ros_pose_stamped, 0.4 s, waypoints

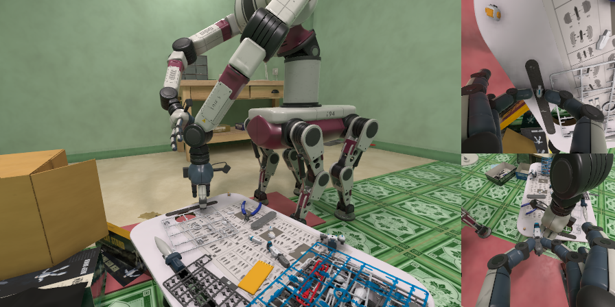R 585 98 459, -22 72 -66, 92 38 11, 6, tips 0 -13 144, 23 78 145, 0 11 146, -23 78 145. L 608 221 273, 0 -3 -100, 24 97 -3, 17, tips 0 19 129, 23 -82 143, 0 -16 131, -23 -82 143. Camera 788 868 608, -39 -89 -24, -91 41 -3
right_pose: {position: {x: 0.5853, y: 0.0979, z: 0.4588}, orientation: {x: -0.487, y: -0.769, z: -0.272, w: 0.313}}
right_gripper: {position: 0.0060}
right_thumb: {thumb_x: 0.0000, thumb_y: -0.0129, thumb_z: 0.1440}
right_index: {index_x: 0.0230, index_y: 0.0775, index_z: 0.1446}
right_middle: {middle_x: 0.0000, middle_y: 0.0108, middle_z: 0.1460}
right_ring: {ring_x: -0.0230, ring_y: 0.0775, ring_z: 0.1450}
left_pose: {position: {x: 0.6077, y: 0.2211, z: 0.2732}, orientation: {x: 0.122, y: 0.992, z: -0.014, w: 0.001}}
left_gripper: {position: 0.0172}
left_thumb: {thumb_x: 0.0000, thumb_y: 0.0189, thumb_z: 0.1289}
left_index: {index_x: 0.0230, index_y: -0.0822, index_z: 0.1431}
left_middle: {middle_x: 0.0000, middle_y: -0.0160, middle_z: 0.1309}
left_ring: {ring_x: -0.0230, ring_y: -0.0817, ring_z: 0.1427}

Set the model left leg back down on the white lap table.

right_pose: {position: {x: 0.5831, y: 0.0984, z: 0.4610}, orientation: {x: -0.479, y: -0.774, z: -0.269, w: 0.315}}
right_gripper: {position: 0.0000}
right_thumb: {thumb_x: 0.0000, thumb_y: 0.0059, thumb_z: 0.1351}
right_index: {index_x: 0.0230, index_y: 0.0774, index_z: 0.1446}
right_middle: {middle_x: 0.0000, middle_y: -0.0182, middle_z: 0.1299}
left_pose: {position: {x: 0.6068, y: 0.2210, z: 0.2884}, orientation: {x: 0.122, y: 0.992, z: -0.014, w: 0.001}}
left_gripper: {position: 0.0179}
left_thumb: {thumb_x: 0.0000, thumb_y: 0.0195, thumb_z: 0.1292}
left_index: {index_x: 0.0230, index_y: -0.0866, index_z: 0.1408}
left_middle: {middle_x: 0.0000, middle_y: -0.0162, middle_z: 0.1308}
left_ring: {ring_x: -0.0230, ring_y: -0.0861, ring_z: 0.1404}
